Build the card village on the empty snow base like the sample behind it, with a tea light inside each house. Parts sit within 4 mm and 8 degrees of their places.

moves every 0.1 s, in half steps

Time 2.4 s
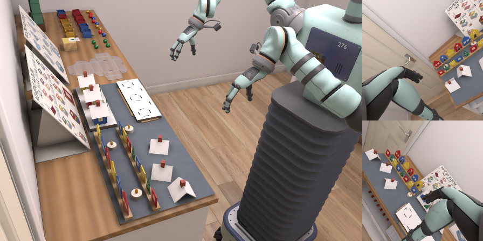C537 R516640539500600500420500440081t513490603i518589604m503590605e573554599 L553627439500600500580500560080t513510603i518411604m503410605e627610409

R504496500 L504496500
Rm500499500
Ri498500500m500484499
Ri496500500m500463488
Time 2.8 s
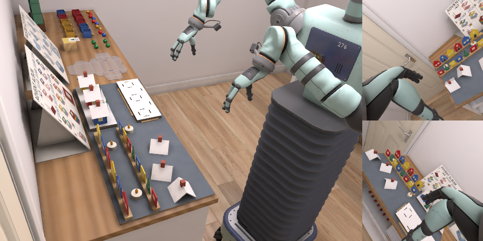C537 R516640539500600500420500440081t513490603i517589604m503580605e573554599 L554627439500600500580500560080t513510603i518411604m503410605e627609409

Ri496500500m501453468
Ri497500500m502465463
hold
Rm501496488
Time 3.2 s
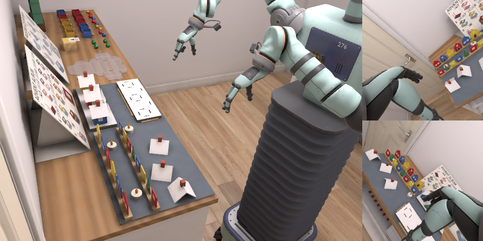C537 R516640539500600500420500440061t513490603i513589604m505537568e573554599 L554627439500600500580500560080t513510603i518411604m503410605e627609409

Rm500498494
Rm500500496
R504504500m500500497 L502504500e502490494
R502518500e496532510 L502520500e507476482
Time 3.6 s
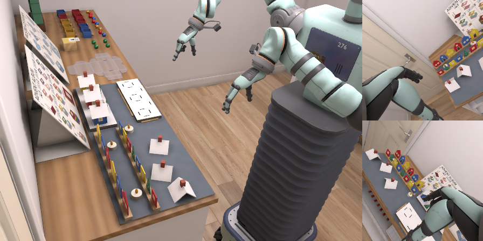C537 R516642539500600500420500440061t513489603i513589604m505537563e573554599 L553628439500600500580500560080t513510603i518411604m503410605e627608409

R502534498e493552512 L502534498e507474478
R504546498e494556508 L502544498e505484480
R502546498e494552504 L502546498e505488486
R502540498e496546502 L504540498e502490490
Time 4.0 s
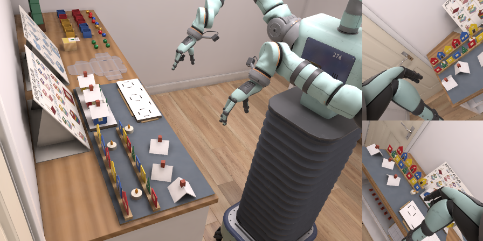C537 R515652538500600500420500440061t513489603i513589604m505537562e571566601 L553639439500600500580500560080t513510603i518411604m503410605e629605404

R506528500e504534496 L506526500e502486492
R506510500e510518492 Le502478498
Re506506496
hold
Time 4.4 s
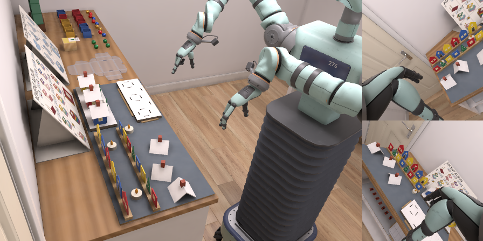C537 R516655538500600500420500440061t513489603i513589604m505537562e573570600 L553642439500600500580500560080t513510603i518411604m503410605e629601403

hold
hold
hold
B505502497
